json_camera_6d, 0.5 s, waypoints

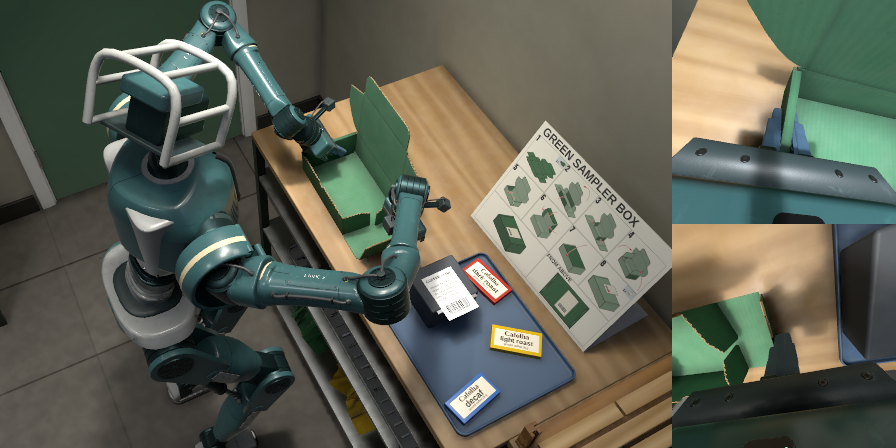R 143 39 1735, -6 51 86, 43 78 -44, 0. L 8 -191 1938, 56 23 80, 44 73 -52, 9. Base. Camera 1490, 3 -59 -81
{"right": {"position": [0.143, 0.039, 1.735], "rotation": [0.899, -0.345, 0.270, 0.434, 0.785, -0.442], "gripper": 0.000}, "left": {"position": [0.008, -0.191, 1.938], "rotation": [0.701, -0.641, -0.313, 0.439, 0.734, -0.519], "gripper": 0.009}, "base": [0.000, 0.000, 0.000]}

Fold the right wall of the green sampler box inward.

{"right": {"position": [0.134, 0.059, 1.789], "rotation": [0.896, -0.351, 0.272, 0.443, 0.744, -0.501], "gripper": 0.000}, "left": {"position": [0.010, -0.189, 1.938], "rotation": [0.691, -0.644, -0.329, 0.431, 0.732, -0.528], "gripper": 0.007}, "base": [0.000, 0.000, 0.000]}
